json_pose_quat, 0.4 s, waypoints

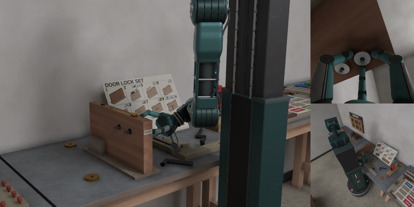R 191 -252 154, 98 18 1, -10 49 87, 52, tips 0 -35 152, 30 17 153, -29 17 152. Base. Camera 798 1040 592, -44 -87 -23, -89 46 0
{"arm": {"position": [0.191, -0.252, 0.154], "rotation": [0.581, 0.294, 0.638, 0.412], "gripper": 0.052, "thumb": [0.000, -0.035, 0.152], "index": [0.030, 0.017, 0.153], "middle": [-0.029, 0.017, 0.152]}, "base": [0.000, 0.000, 0.000]}

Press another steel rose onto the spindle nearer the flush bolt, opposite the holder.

{"arm": {"position": [0.164, -0.261, 0.160], "rotation": [0.571, 0.289, 0.658, 0.396], "gripper": 0.056, "thumb": [0.000, -0.037, 0.153], "index": [0.032, 0.018, 0.153], "middle": [-0.031, 0.018, 0.153]}, "base": [0.000, 0.000, -0.001]}
